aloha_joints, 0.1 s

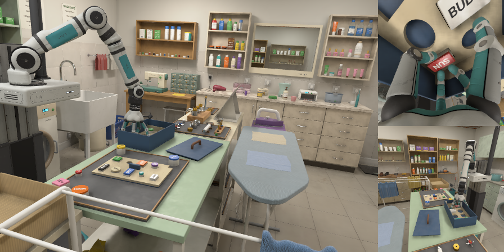R joints -46 49 106 -10 32 150, 402 328 46, -1 -14 -99, -9 -99 14, 36, tips 0 -27 146, 90 -29 144, 15 21 146, -15 21 146, -101 -33 140. Torso joints 835. Base. Camera 1086 -906 519, -27 92 -27, 95 30 7
[-0.810, 0.850, 1.853, -0.176, 0.553, 2.624, 0.23, 0.000, -0.027, 0.146, 0.090, -0.029, 0.144, 0.015, 0.021, 0.146, -0.015, 0.021, 0.146, -0.101, -0.033, 0.140, 0.835, 0.000, 0.000, 0.000]

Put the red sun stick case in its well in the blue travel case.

[-0.807, 0.825, 1.866, -0.163, 0.561, 2.608, 0.27, 0.000, -0.030, 0.146, 0.096, -0.031, 0.141, 0.017, 0.023, 0.146, -0.017, 0.023, 0.146, -0.104, -0.033, 0.137, 0.835, 0.000, 0.000, 0.000]
